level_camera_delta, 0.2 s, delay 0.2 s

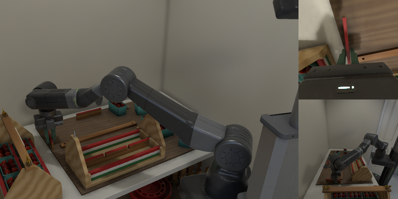R -383 797 1157, 0 100 0, 90 0 44, 15. Base. Camera 834, 2 45 89, 100 -5 0

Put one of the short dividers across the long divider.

R501483499500500500485
